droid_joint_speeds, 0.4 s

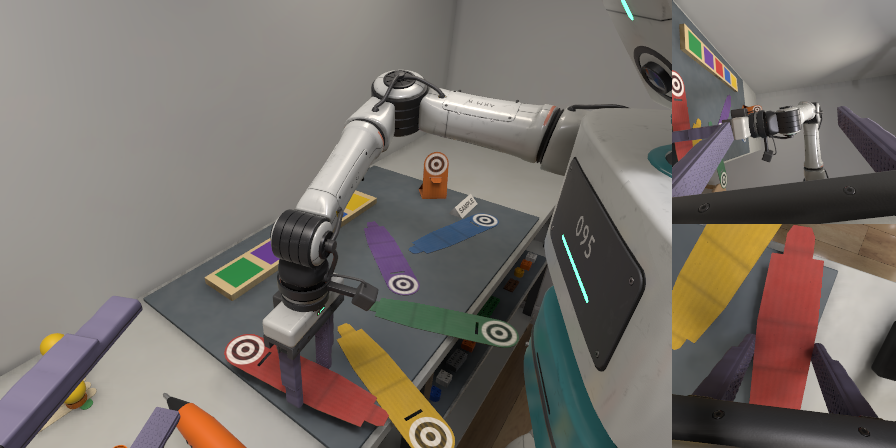R joints 96 21 -109 99 -87 73 -85, 429 -56 863, 0 0 -100, 30 95 0, 69. L joints 68 60 -70 82 -10 70 -2, 500 161 1118, 0 -100 1, 0 1 100, 128. Torso joints 362. Base. Camera 289 351 1412, 20 -82 -53, -97 -23 -1

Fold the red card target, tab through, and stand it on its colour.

[0.32, 0.07, 0.23, 0.06, 0.32, 0.29, 0.00, 0.52, 0.00, 0.00, 0.00, 0.00, 0.00, 0.00, 0.00, 0.00, 0.000, 0.000, 0.000, 0.000]
